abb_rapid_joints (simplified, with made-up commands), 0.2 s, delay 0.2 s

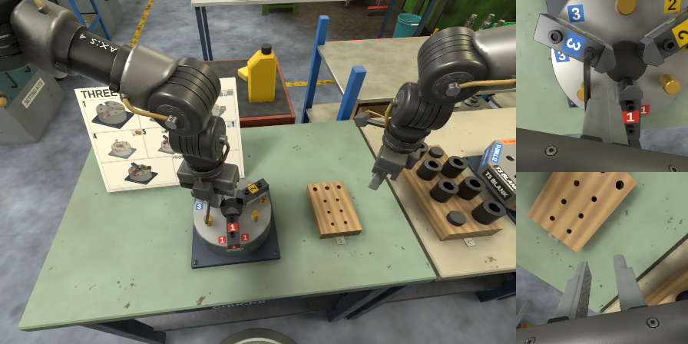R joints 113 37 -124 115 -65 8 -75, 478 -281 171, 0 0 -100, 86 -50 0, 26. L joints 108 11 -116 118 -62 4 2, 431 94 152, 1 0 -100, -21 -98 0, 0. Torso joints 837. Base. Camera 125 -1 647, 62 0 -78, -1 -100 0
T_ROB_R: MoveAbsJ [112.8,37.1,-123.9,115.4,-64.9,7.9,-75.0], v10, fine, tool0;
T_ROB_R: g_MoveTo 25.7;
T_ROB_L: MoveAbsJ [107.7,10.9,-116.4,117.9,-62.1,4.5,1.9], v10, fine, tool0;
T_ROB_L: g_MoveTo 0.0;
Set_torso [837.2];
Set_base [0.0,0.0,0.0];

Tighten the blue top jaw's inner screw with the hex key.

T_ROB_R: MoveAbsJ [112.8,37.4,-124.0,115.3,-64.8,8.0,-75.4], v20, fine, tool0;
T_ROB_L: MoveAbsJ [107.7,17.2,-119.7,107.8,-62.1,8.7,-10.3], v300, fine, tool0;
T_ROB_L: g_MoveTo 0.3;
